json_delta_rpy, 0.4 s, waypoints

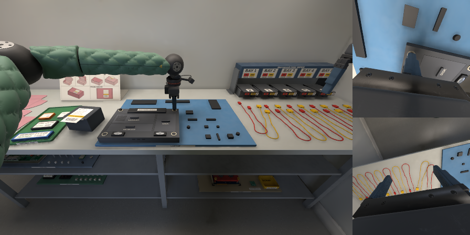R 523 -511 1104, 0 0 -100, 0 100 0, 110. L 759 8 915, 0 -1 -100, -100 0 0, 0. Head 0 33. Camera 144 -3 1257, 83 0 -55, 0 -100 0

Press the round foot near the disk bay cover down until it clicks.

{"right": {"position": {"x": 2.1, "y": -0.6, "z": -0.6}}, "left": {"position": {"x": 1.0, "y": -0.1, "z": -3.0}, "rotation": {"roll": 0.2, "pitch": 0.5, "yaw": 0.0}}}
